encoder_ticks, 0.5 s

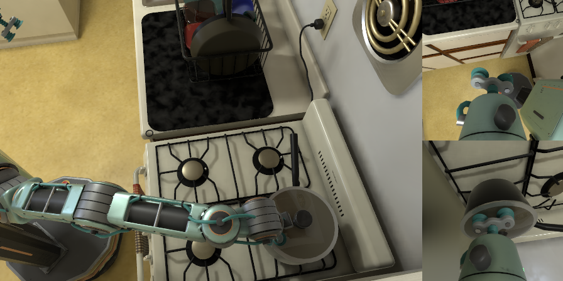R joints 148 51 -49 31 -22 -73 -4, 408 -865 139, 27 -22 -94, 64 77 0, 0. L joints 150 30 86 103 63 -43 118, 418 39 282, 28 -48 -83, -93 -36 -11, 40. Torso joints 522. Camera 190 -834 911, 37 28 -88, 58 -81 -1
3738,2626,1494,2398,1801,1223,2002,0,3757,2384,3030,3222,2761,1559,3392,40,522

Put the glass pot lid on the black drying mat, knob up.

3733,2635,1517,2362,1814,1193,1995,0,3757,2383,3030,3221,2761,1559,3392,40,522
